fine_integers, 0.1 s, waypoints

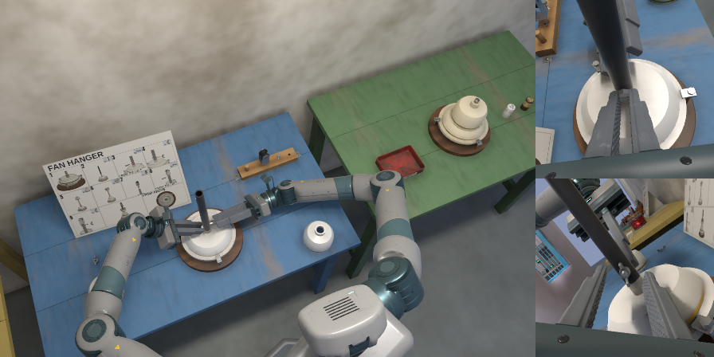R 627 -112 132, 31 95 0, 68 -23 -69, 48. L 650 -48 132, -22 -67 -71, -94 34 -3, 12. Base. Camera 36 244 1655, 34 -34 -88, -68 -73 2
62663,-11249,13195,-15945,-3953,-8718,4760,64984,-4754,13249,13862,-20136,6124,1188,0,0,0

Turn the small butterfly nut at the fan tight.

63219,-9772,13181,-14769,-9384,-13542,4760,64977,-4875,13204,13800,-20087,6221,0,-3,-8,-6
